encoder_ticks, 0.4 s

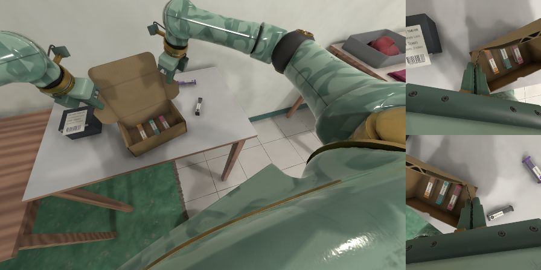R joints 87 38 -73 89 104 -95 39, 606 -180 194, 28 20 -94, 61 -80 1, 2. L joints 106 23 -102 82 111 -76 44, 607 72 194, 27 -20 -94, -61 -79 -1, 2. Torso joints 295. Base. Camera 143 -37 537, 46 -29 -84, -53 -85 0
3036,2485,1222,3058,3235,966,2496,2,3258,2314,890,2986,3310,1187,2545,2,295,0,0,2048

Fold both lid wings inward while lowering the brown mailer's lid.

3036,2506,1155,3234,3046,974,2951,0,3333,2275,772,3137,3119,1222,3067,0,295,0,0,2048
